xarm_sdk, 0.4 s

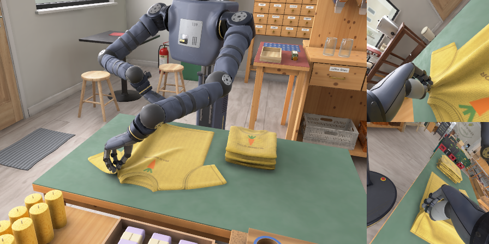R 349 38 35, -1 4 -100, -37 93 4, 0, tips 15 47 121, 24 51 125, 4 54 125, -13 48 121, -28 50 109. L 706 178 36, 14 1 -99, -37 93 -5, 0, tips 12 -47 121, 22 -54 125, 3 -57 126, -13 -50 122, -28 -52 109. Base. Camera 1229 832 583, -72 -55 -43, -62 78 3
right.set_servo_cartesian([349.4, 37.9, 34.8, 177.7, 0.3, -158.1])
right.set_gripper_position(0)
right.move_thumb(14.9, 47.3, 121.5)
right.move_index(23.8, 51.3, 125.0)
right.move_middle(3.7, 53.8, 124.9)
right.move_ring(-12.6, 47.7, 121.4)
right.move_little(-28.0, 50.1, 109.3)
left.set_servo_cartesian([706.5, 178.3, 35.6, -177.4, 7.5, -158.1])
left.set_gripper_position(0)
left.move_thumb(11.9, -47.4, 120.9)
left.move_index(22.2, -53.9, 124.9)
left.move_middle(3.1, -56.7, 125.6)
left.move_ring(-12.7, -50.0, 121.6)
left.move_little(-28.0, -52.2, 108.9)
base.move(0.0, 0.0, 0.0)

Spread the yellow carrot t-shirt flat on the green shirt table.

right.set_servo_cartesian([350.6, 32.9, 52.4, 177.2, -0.2, -158.1])
right.move_thumb(19.8, 73.4, 106.5)
right.move_index(19.1, 34.6, 116.9)
right.move_middle(4.6, 44.2, 120.2)
right.move_ring(-12.5, 48.3, 121.2)
right.move_little(-27.7, 50.7, 109.3)
left.set_servo_cartesian([707.9, 174.2, 53.6, -176.9, 9.0, -158.0])
left.move_thumb(19.3, -72.4, 106.7)
left.move_index(19.4, -36.6, 116.8)
left.move_middle(4.5, -45.8, 120.4)
left.move_ring(-12.7, -50.6, 121.6)
